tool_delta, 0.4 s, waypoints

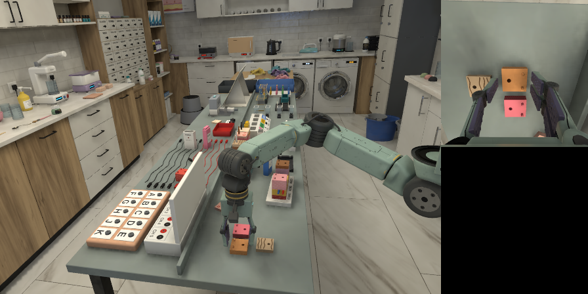R 18 591 700, 0 100 0, -98 0 18, 61. Base. Camera 631, -2 39 92, 100 6 0

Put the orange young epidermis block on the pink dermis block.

R500500520500500500500 B500500500
